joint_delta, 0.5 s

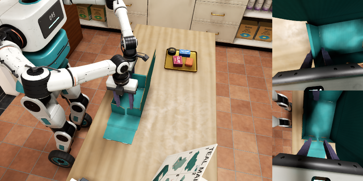R joints 96 37 -106 87 -84 75 -39, 524 -196 83, 3 4 -100, 100 -5 3, 54. L joints 90 9 -108 73 -85 72 61, 502 21 24, 0 0 -100, -5 -100 0, 36. Torso joints 394. Base. Camera 718 -825 889, -15 66 -73, 98 21 -1

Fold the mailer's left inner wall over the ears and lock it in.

R489496495489497492493501 L512478484482500530506464 T501 B500500500
